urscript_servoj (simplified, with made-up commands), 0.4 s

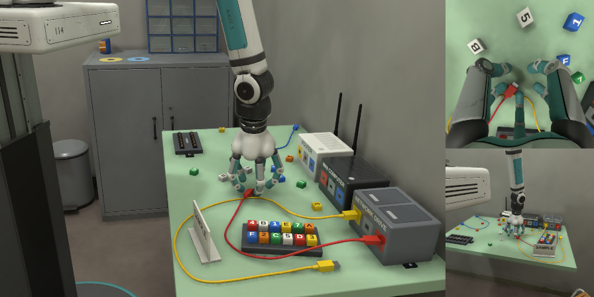R joints -9 64 101 28 15 12, 543 103 21, 3 12 -99, 86 -51 -4, 54, tips 0 -35 147, 33 -10 146, 21 28 146, -20 28 146, -33 -11 146. Torso joints 861. Base. Camera 658 -753 472, -20 90 -39, 97 23 1
servoj([-0.1487, 1.1088, 1.7595, 0.4887, 0.2557, 0.2131])
rq_move(168)
set_thumb([0.000, -0.035, 0.147])
set_index([0.033, -0.010, 0.146])
set_middle([0.021, 0.028, 0.146])
set_ring([-0.020, 0.028, 0.146])
set_little([-0.033, -0.011, 0.146])
set_torso([0.861])
set_base([0.000, 0.000, 0.0000])

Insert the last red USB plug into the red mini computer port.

servoj([-0.1437, 1.1183, 1.7551, 0.4937, 0.2510, 0.2146])
rq_move(197)
set_thumb([0.000, -0.024, 0.146])
set_index([0.024, -0.008, 0.146])
set_middle([0.015, 0.021, 0.146])
set_ring([-0.014, 0.020, 0.146])
set_little([-0.024, -0.008, 0.146])
